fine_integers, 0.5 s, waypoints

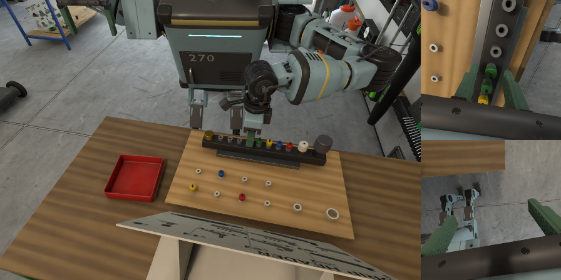R 253 -350 324, 0 0 -100, 0 -100 0, 110. L 432 125 85, 0 0 -100, -99 14 0, 38. Base. Camera 942 42 629, -67 -5 -74, -7 100 -1
25295,-35034,32414,-31414,9,-6,11000,43193,12477,8544,20606,-23685,53,3755,0,0,0

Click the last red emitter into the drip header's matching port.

25283,-35031,32413,-31408,8,-3,11000,46792,11981,11639,20594,-23671,74,3755,-5,9,0
